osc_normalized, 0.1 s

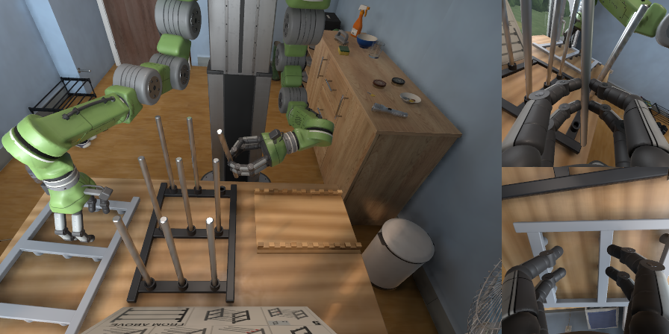R 640 -351 96, 0 0 -100, 100 -9 0, 61, tips 18 -39 147, 18 39 147, -18 39 147, -18 -39 147. L 483 -14 164, 24 -94 -25, -89 -32 33, 6, tips 18 11 145, 18 -11 146, -18 -12 146, -18 11 146. Base. Camera 1008 -4 666, -71 6 -70, 2 100 6

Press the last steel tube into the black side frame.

[0.000, 0.000, 0.000, 0.000, 0.000, 0.000, 0.02, 0.000, 0.000, 0.000, 0.000, 0.000, 0.000, 0.000, 0.000, 0.000, 0.000, 0.000, 0.000, -0.021, -0.038, 0.008, -0.064, -0.129, -0.074, 1.00, 0.000, 0.000, 0.000, 0.000, 0.000, 0.000, 0.000, 0.000, 0.000, 0.000, 0.000, 0.000, 0.000, 0.000, 0.000]
